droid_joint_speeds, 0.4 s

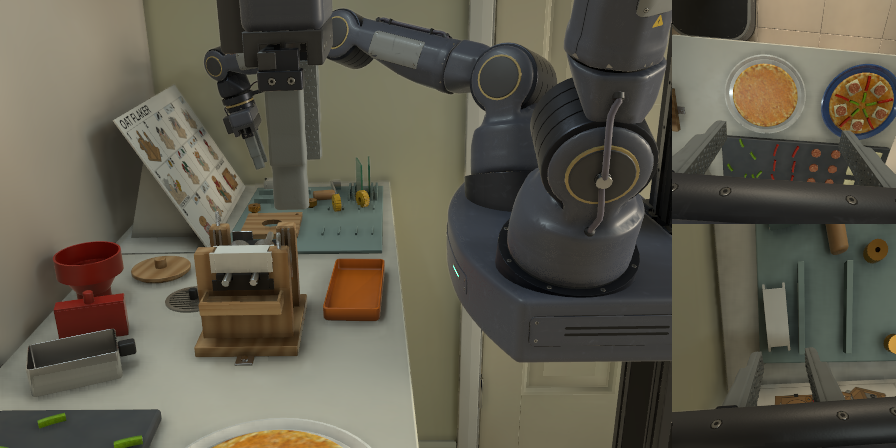R joints 33 68 4 21 -28 94 -32, 535 -559 920, -26 0 -97, -4 100 1, 40. L joints -4 -1 -30 90 -18 82 -25, 338 449 1181, 0 0 -100, 0 100 0, 110. Torso joints 578. Base. Camera 288 909 1304, 5 -94 -34, -100 -4 -4

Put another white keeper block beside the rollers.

[0.03, 0.07, 0.00, -0.06, 0.00, -0.02, -0.03, 0.64, 0.00, 0.00, 0.00, 0.00, 0.00, 0.00, 0.00, 0.00, 0.000, 0.000, 0.000, 0.000]
